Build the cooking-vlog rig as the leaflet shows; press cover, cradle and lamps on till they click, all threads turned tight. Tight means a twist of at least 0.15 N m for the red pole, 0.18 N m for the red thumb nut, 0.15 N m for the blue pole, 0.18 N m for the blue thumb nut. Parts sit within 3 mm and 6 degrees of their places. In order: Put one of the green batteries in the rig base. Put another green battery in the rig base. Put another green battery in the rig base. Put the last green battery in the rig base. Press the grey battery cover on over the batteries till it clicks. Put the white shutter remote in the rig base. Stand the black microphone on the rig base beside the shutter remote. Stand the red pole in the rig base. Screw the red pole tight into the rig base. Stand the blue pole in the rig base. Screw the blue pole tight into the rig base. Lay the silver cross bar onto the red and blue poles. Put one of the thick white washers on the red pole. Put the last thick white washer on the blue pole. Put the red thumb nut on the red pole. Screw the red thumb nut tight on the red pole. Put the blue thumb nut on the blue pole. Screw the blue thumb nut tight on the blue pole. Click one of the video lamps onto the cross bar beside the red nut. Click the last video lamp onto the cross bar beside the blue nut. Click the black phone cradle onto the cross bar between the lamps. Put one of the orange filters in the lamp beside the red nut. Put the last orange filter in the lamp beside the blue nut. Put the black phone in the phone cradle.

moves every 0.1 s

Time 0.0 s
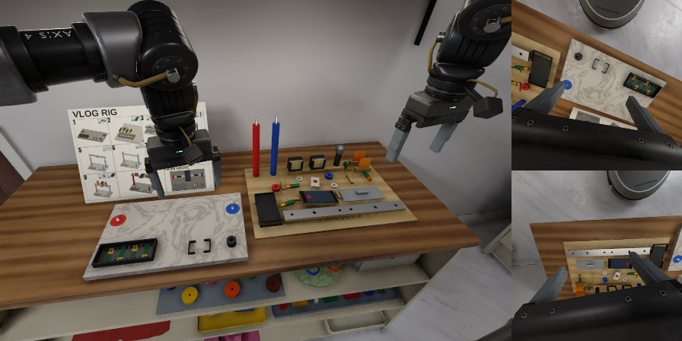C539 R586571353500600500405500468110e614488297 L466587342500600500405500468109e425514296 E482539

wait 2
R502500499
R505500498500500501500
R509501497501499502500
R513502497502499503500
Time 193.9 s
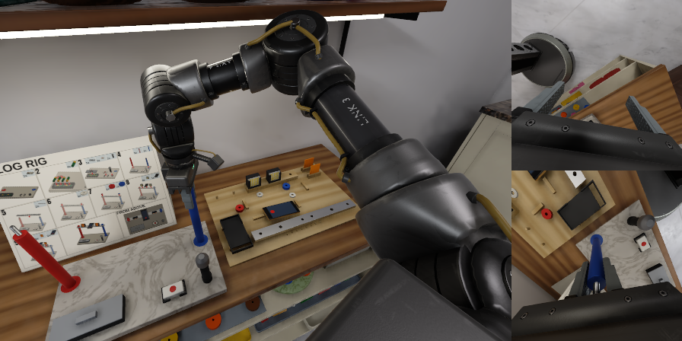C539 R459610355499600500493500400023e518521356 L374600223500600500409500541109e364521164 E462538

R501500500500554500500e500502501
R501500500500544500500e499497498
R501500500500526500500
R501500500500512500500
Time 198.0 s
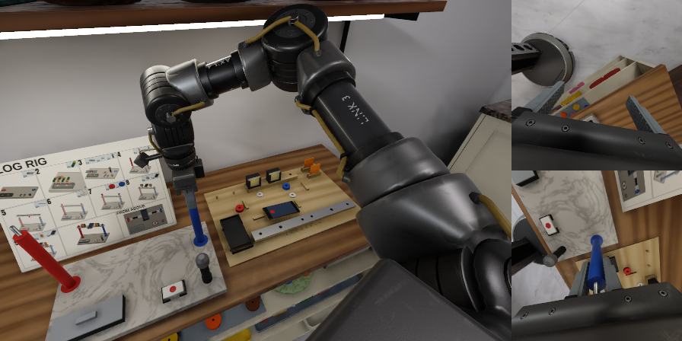C539 R459610355500600500479500598023e517520355 L374600223500600500409500541109e364521164 E462538

R500500500500563500500
R500500500500564500500e501500500
R500500500500563500500
R500500500500563500500e500497499
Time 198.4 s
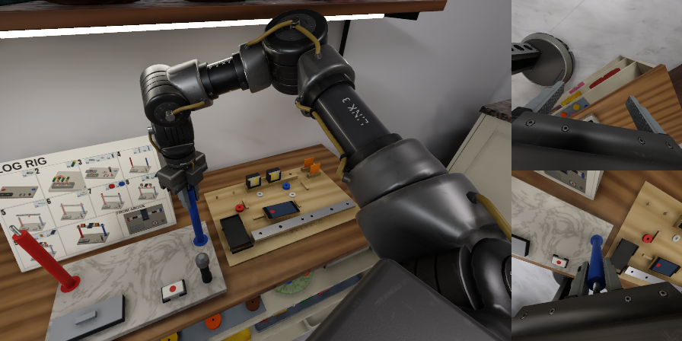C539 R459610355500600500549500587023e518521356 L374600223500600500409500541109e364521164 E462538

R500500500500564500500e500499500
R500500500500563500500e499498499
R500500500500564500500e500498499
R500500500500563500500
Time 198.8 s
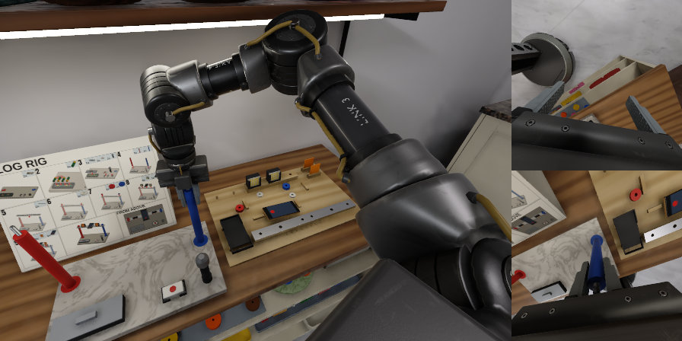C539 R459610355500600500599500512023e518521355 L374600223500600500409500541109e364521164 E462538

R500500500500564500500e500500500
R500500500500563500500e500500500
R501500500500564500500
R500500500500564500500e500500500
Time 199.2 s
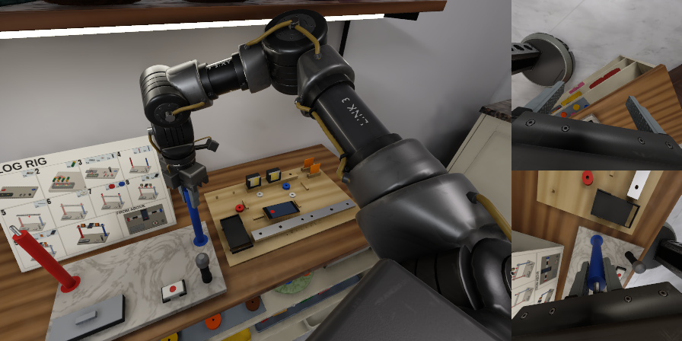C539 R459610355500600500576500435023e518522356 L374600223500600500409500541109e364521164 E462538

R500500500500564500500e500499500
R500500500500563500500e499496498
R501500500500564500500e500498499
R501500500500562500500
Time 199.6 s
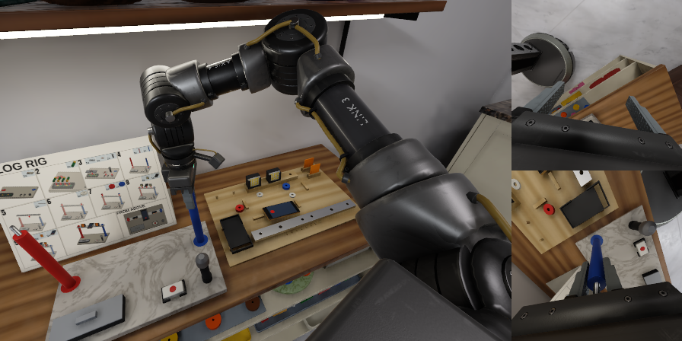C539 R459610355500600500502500400023e517521355 L374600223500600500409500541109e364521164 E462538

R501500500500555500500e500500500
R500500500500542500510
R500500500500512500508e498494497
R500500500500482500500
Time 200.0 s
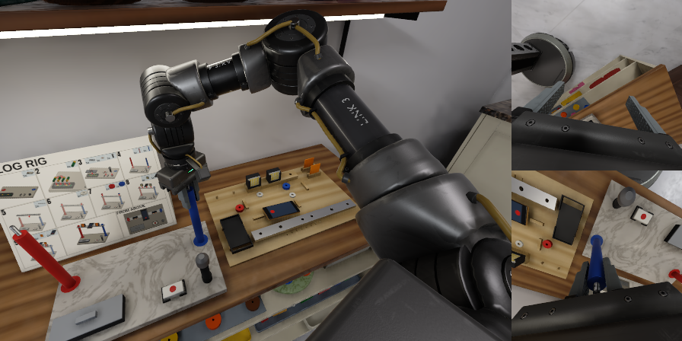C539 R459610355500600500450500413026e517521355 L374600223500600500409500541109e364521164 E462538

R500500500500456500500
R500500499500444500500
R501500500500437500500e497488493
R501499500500437500500
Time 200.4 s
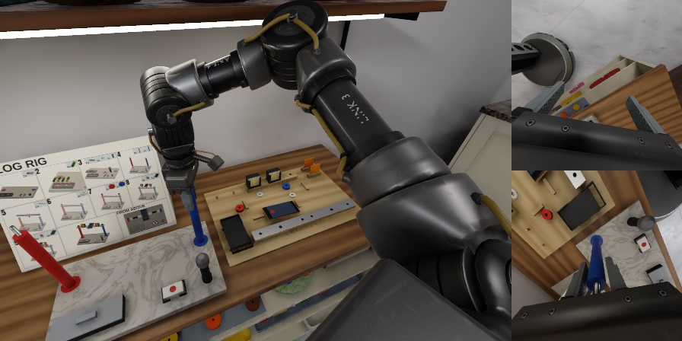C539 R459610355500600500514500401031e517518354 L374600223500600500409500541109e364521164 E462538

R500499500500436500500
R500499500500437500500e498495497
R500500501500437500500
R500500500500437500500e500499500
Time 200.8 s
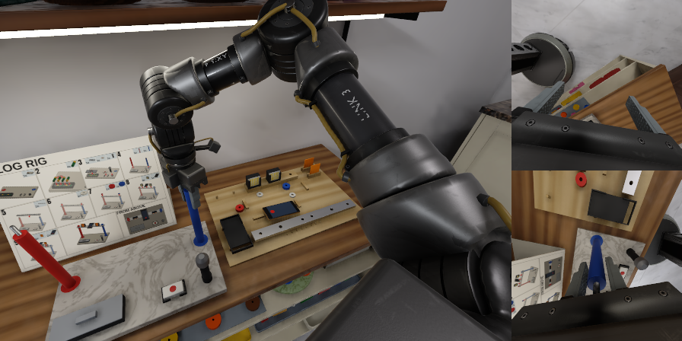C539 R459610355500600500576500435031e516514352 L374600223500600500409500541109e364521164 E462538

R500500500500436500500
R500500500500437500500e501500500
R500500500500437500500e501501501
R500500499500437500500
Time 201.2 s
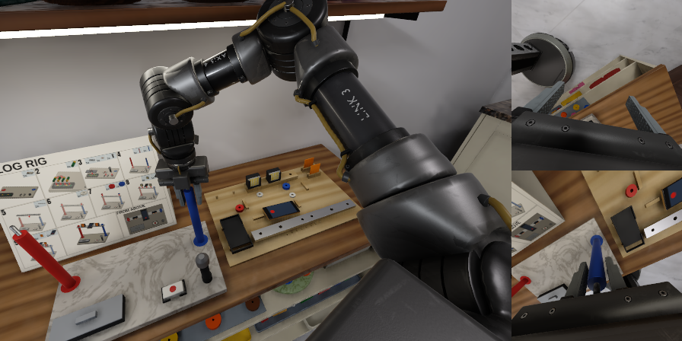C539 R459610355500600500599500513031e516514352 L374600223500600500409500541109e364521164 E462538

R500500500500437500500e501501501
R501500500500436500500
R500500500500436501500e503503502
R500500500500437501500
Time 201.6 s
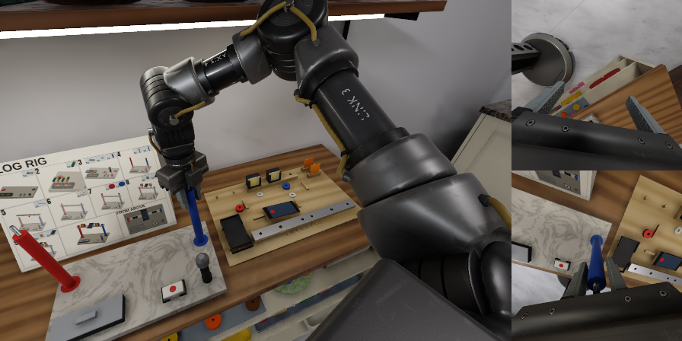C539 R459610355500600500548500588031e516514352 L374600223500600500409500541109e364521164 E462538

R500500500500436500500e501502502
R501499500500437500500
R500500500500437500500e500500500
R500500500500437500500e500501500
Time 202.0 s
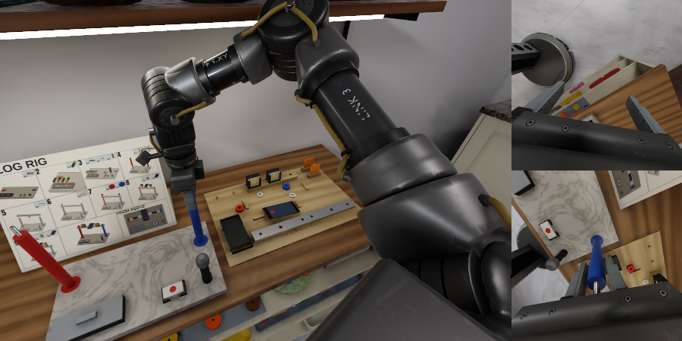C539 R459610355500600500468500595031e516514352 L374600223500600500409500541109e364521164 E462538

R500500500500436500500
R500499500500438500500e500501501
R501500500500445500500
R500500500500456500500
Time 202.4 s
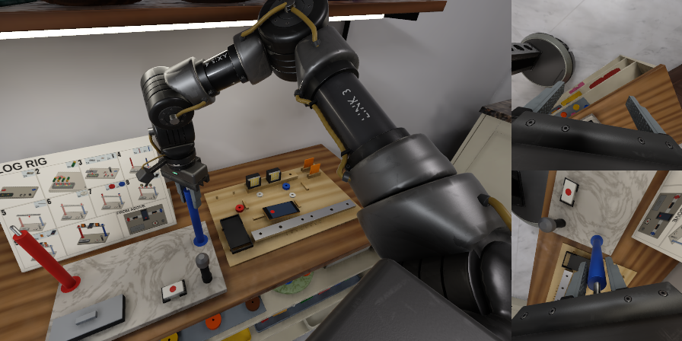C539 R459610355500600500409500542031e516514352 L374600223500600500409500541109e364521164 E462538

R501500500500474500500
R500500499500489500500
hold
R500500500
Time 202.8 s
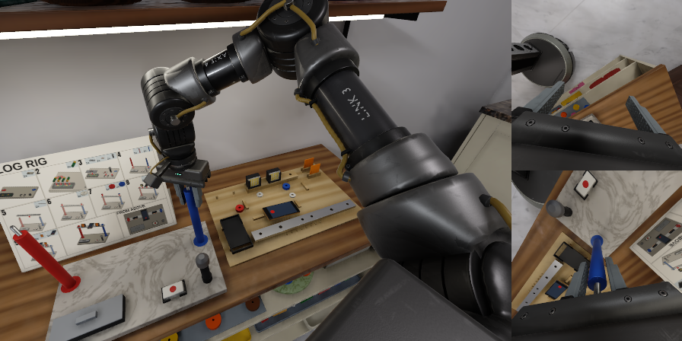C539 R459610355500600500402500520031e516513351 L374600223500600500409500541109e364521164 E462538

hold
R500500500500508500488
R500500500500521500500
R500500500500537500500
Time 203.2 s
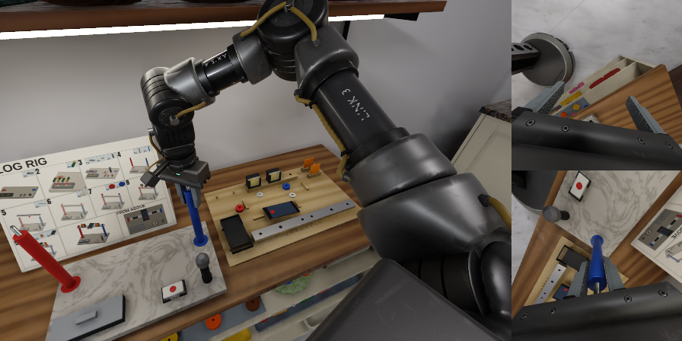C539 R459610355500600500407500536024e516514352 L374600223500600500409500541109e364521164 E462538

R500500500500550500500
R500500500500559500500
R500500500500562500500
R500500500500563500495
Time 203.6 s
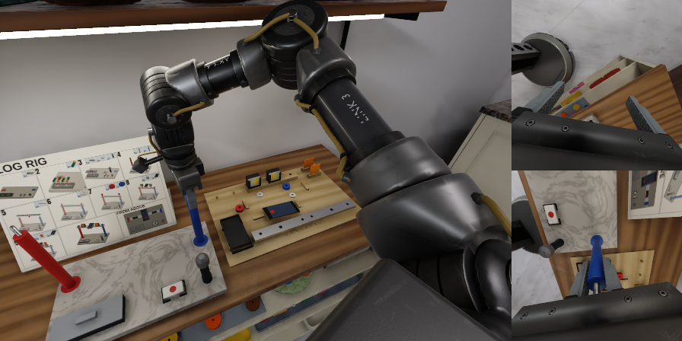C539 R459610355500600500457500590023e517518354 L374600223500600500409500541109e364521164 E462538

R500500500500563500500
R500500500500563500500
R500500500500563500500e501502501
R500500500500563500500e500498499
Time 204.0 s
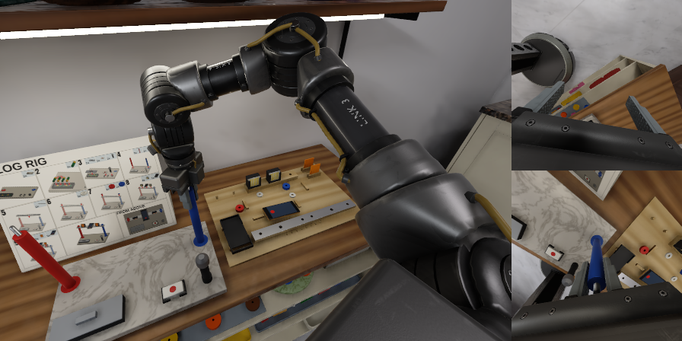C539 R459610355500600500538500593023e518522356 L374600223500600500409500541109e364521164 E462538

R500500500500563500500
R500500500500563500500e499499499
R500500500500563500500
R500500500500562500500e499499499
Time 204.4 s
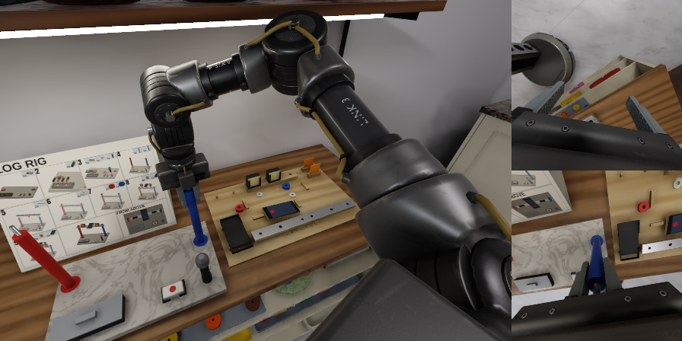C539 R459610355500600500594500535023e517521356 L374600223500600500409500541109e364521164 E462538

R500500500500562500500e499499499
R500500500500563500500
R500500500500563500500e499498499
R500500500500563500500
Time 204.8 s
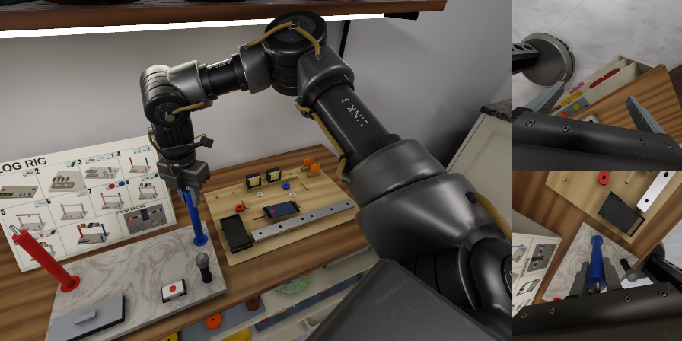C539 R459610355500600500589500455023e517522356 L374600223500600500409500541109e364521164 E462538

R500500500500563500500e499498499
R500500500500562500500e499499499
R500500500500563500500
R500500500500562500500e499500500
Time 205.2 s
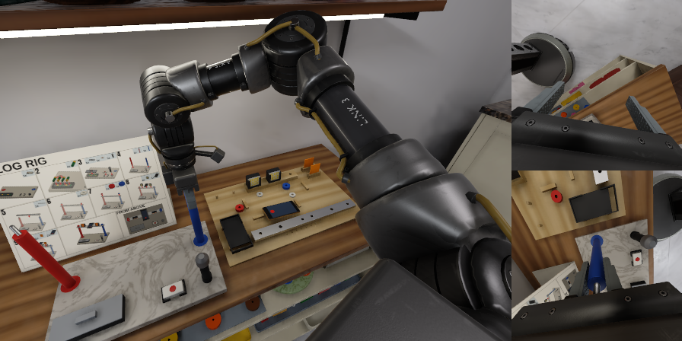C539 R459610355500600500528500404023e517522356 L374600223500600500409500541109e364521164 E462538

R500500501500562500500e500499500
R500500500500558500500
R500500500500550500500e500501500
R500500500500528500510e499494497
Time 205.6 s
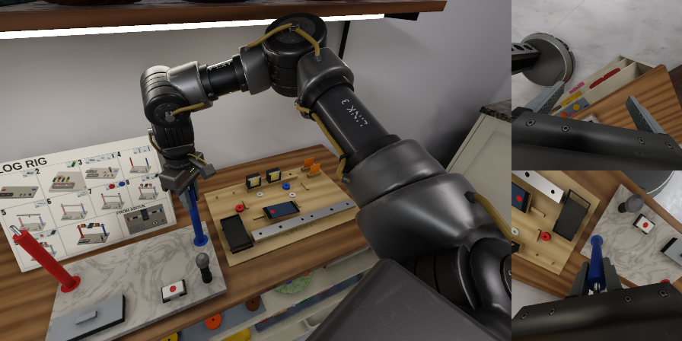C539 R459610355500600500458500409023e518522356 L374600223500600500409500541109e364521164 E462538

R500500500500497500508
R500500500500468500500
R500500500500449500500
R500500500500440500500e497489494
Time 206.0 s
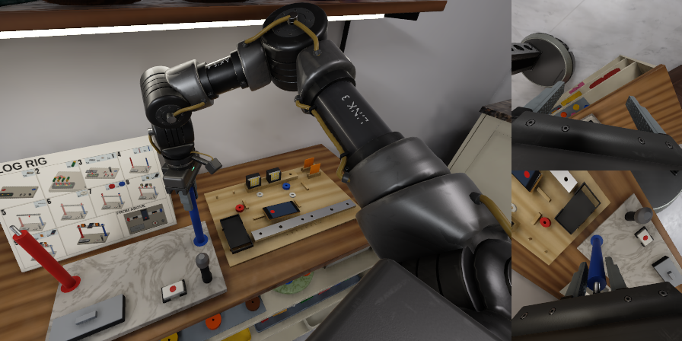C539 R459610355500600500500500400031e517519354 L374600223500600500409500541109e364521164 E462538

R500500500500437500500
R500499500500437500500e497486492
R500499500500437500500
R500500500500436500500e500496498
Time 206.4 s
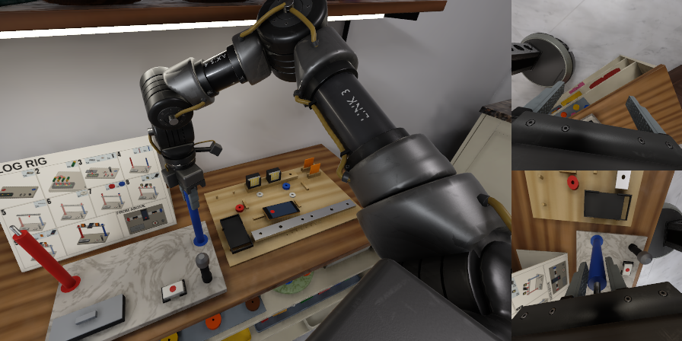C539 R459610355500600500574500432031e516514352 L374600223500600500409500541109e364521164 E462538

R500500500500437500500
R501500500500437500500e502503502
R501500501500436500500
R500500500500437500500e502503502
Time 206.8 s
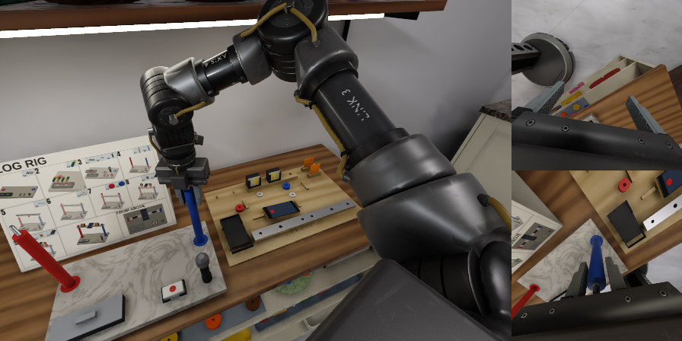C539 R459610355500600500600500509031e516515352 L374600223500600500409500541109e364521164 E462538

R500500500500437500500
R500500500500437500500e500501501
R500500500500436500500
R500500500500437501500e501500501
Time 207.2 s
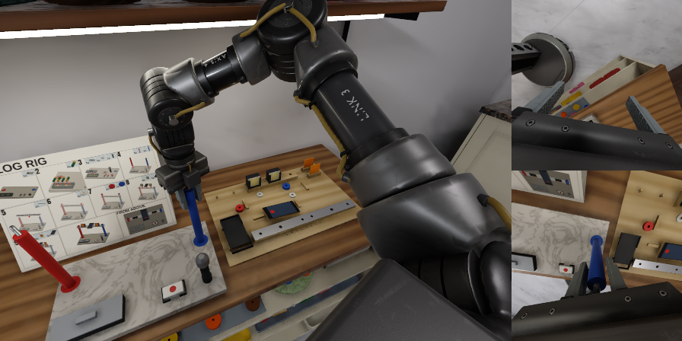C539 R459610355500600500568500573031e516515352 L374600223500600500409500541109e364521164 E462538

R500500500500437500500e501501501
R500500500500437500500
R500500500500437500500e500501500
R500499500500437500500
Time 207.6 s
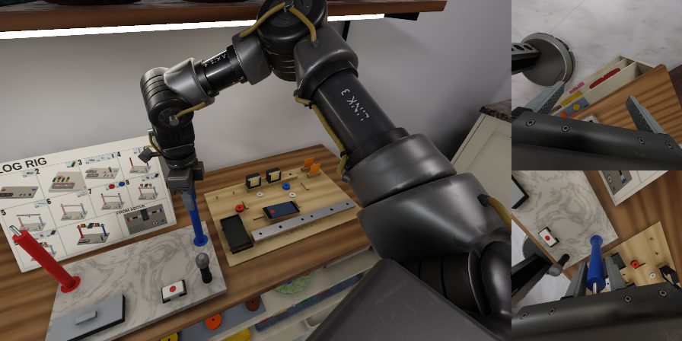C539 R459610355500600500482500598031e516514352 L374600223500600500409500541109e364521164 E462538

R500499499500436500500e501503502
R501500500500437500500
R500500500499437500500e501503502
R501500501500441500500
